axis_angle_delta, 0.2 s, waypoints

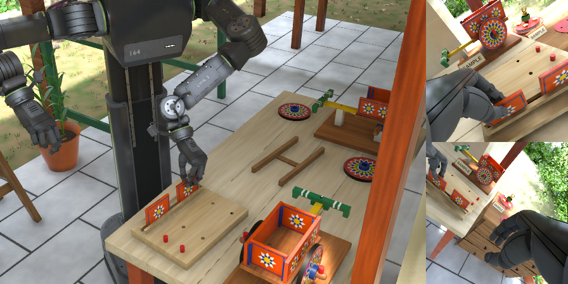R 461 -400 251, 0 1 -100, 91 42 0, 19, tips 13 23 105, 20 55 106, 6 55 106, -8 34 55, -18 33 50. L 531 -79 81, 9 -23 -97, -91 -41 1, 3, tips 13 -29 105, 20 -45 106, 6 -46 106, -8 -34 55, -18 -33 50. Base. Camera 1488 -490 872, -75 38 -54, 46 89 0

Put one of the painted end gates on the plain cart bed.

right position: 0.0 0.0 0.0; rotation: -0.96 -0.28 0.06 0.1; gripper: 1.9; thumb: 0.0 -0.1 0.0; index: 0.0 0.0 0.0; ring: 0.0 0.0 -0.1; little: 0.0 0.0 0.0
left position: 0.0 0.0 1.0; gripper: 0.0; thumb: 0.0 -0.3 -0.1; index: -0.1 0.1 -0.1; middle: 0.0 0.0 -0.1; ring: 0.0 0.0 -0.2; little: -0.1 0.0 -0.1
base: 0.0 0.0 0.0
